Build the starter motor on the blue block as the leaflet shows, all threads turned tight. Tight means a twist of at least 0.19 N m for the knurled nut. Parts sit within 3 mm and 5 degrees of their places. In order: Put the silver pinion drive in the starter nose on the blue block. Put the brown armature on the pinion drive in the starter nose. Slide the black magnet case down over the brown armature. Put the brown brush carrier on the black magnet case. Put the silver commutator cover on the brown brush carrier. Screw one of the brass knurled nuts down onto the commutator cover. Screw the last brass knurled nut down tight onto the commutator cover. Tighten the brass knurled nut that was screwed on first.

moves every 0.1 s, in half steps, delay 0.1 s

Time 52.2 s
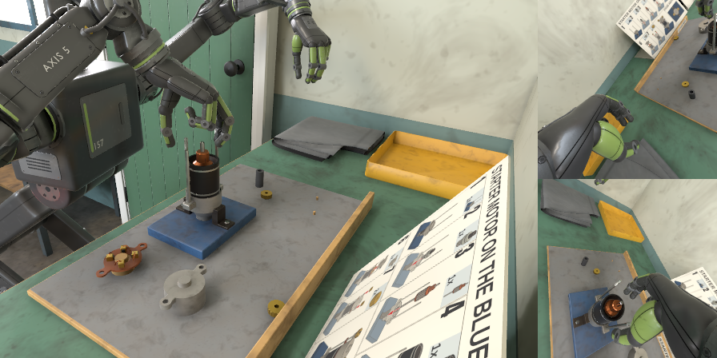C529 R470559394500600499597500525064t515507624i524586625m506586626r490541565l479539559e406554339 L524548484501600500444500583032t515477625i524430625m506429625r490460566l478461559e460523554

R443440437
R437466427
R439512430e418528474
R447554440e405544475
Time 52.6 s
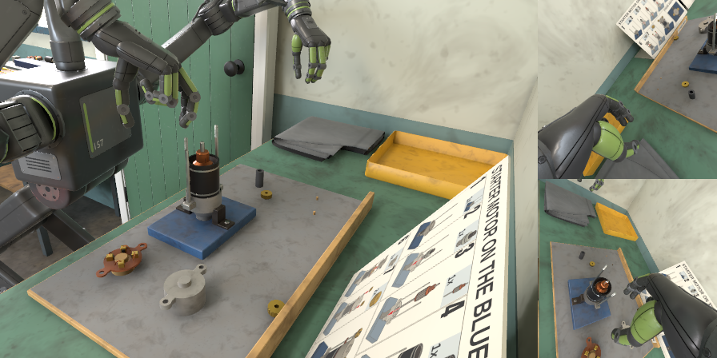C529 R457548380500600499597500525064t515507624i524586625m506586626r490540566l479539560e397552336 L524548484501600500444500583032t515477625i524430625m506429625r490460566l478461559e460523554

R459582455500500502500e405546483
R471594468
R477600476
R478600478
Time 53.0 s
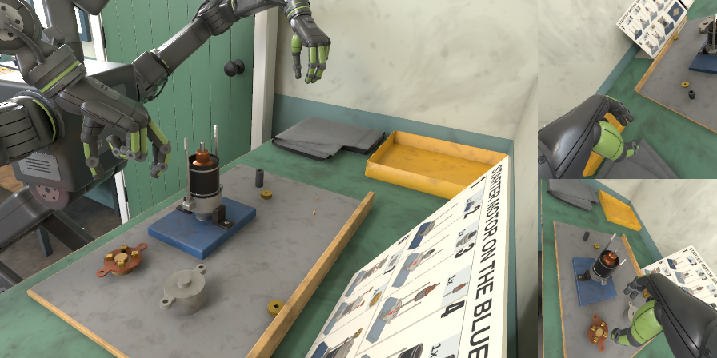C529 R449567370500600499597501525064t515507624i524586625m506586626r490540566l479539560e376561333 L524548484501600500444500583032t515477625i524430625m506429625r490460566l478461559e460523554

R480596479
R482588481
R489568487
R493544494
